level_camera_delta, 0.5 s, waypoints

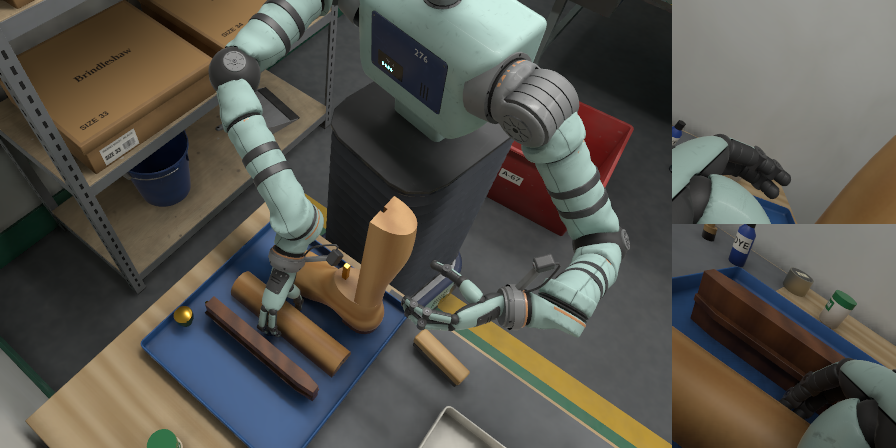R -41 913 381, 20 97 -16, -62 0 -78, 50, tips 13 7 104, 18 70 105, 4 71 105. L 167 683 343, -78 7 62, 62 -4 79, 62, tips 13 -2 105, 18 -77 105, 3 -77 105. Camera 934, 5 84 55, 100 -6 0

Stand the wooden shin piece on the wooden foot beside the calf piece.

R500500500500500500482t503540488i500473494m500485497 L500500500500500500501t500501500i500500500m500500500
